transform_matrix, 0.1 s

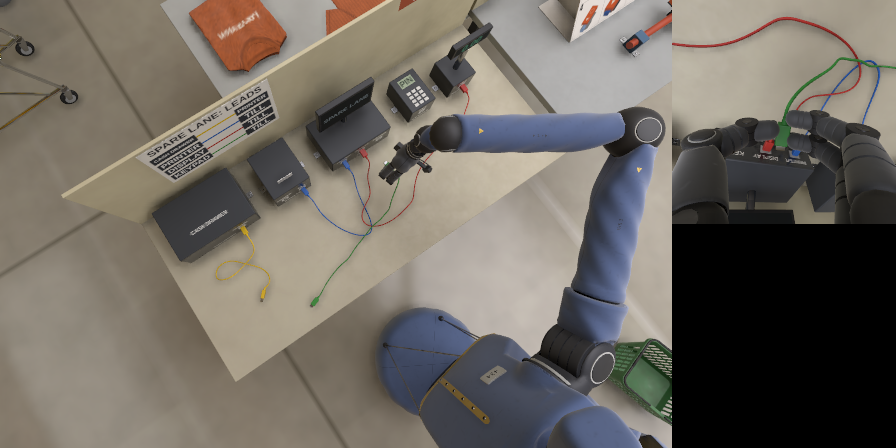R 785 -325 129, 16 17 -97, -16 98 15, 8, tips 0 -17 158, 15 11 160, -15 15 160. Base. Camera 633 99 1339, 12 -12 -99, -69 -72 1
matrix: -0.973 -0.162 0.162 0.785 -0.134 0.976 0.172 -0.325 -0.186 0.146 -0.972 0.129; gripper: 0.008; thumb: 0.000 -0.017 0.158; index: 0.015 0.011 0.160; middle: -0.015 0.015 0.160
base: 0.000 0.000 0.000

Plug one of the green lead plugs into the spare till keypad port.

matrix: -0.996 -0.021 0.083 0.809 -0.013 0.995 0.095 -0.365 -0.084 0.093 -0.992 0.091; gripper: 0.000; thumb: 0.000 0.000 0.148; index: 0.015 -0.002 0.153; middle: -0.015 0.000 0.152
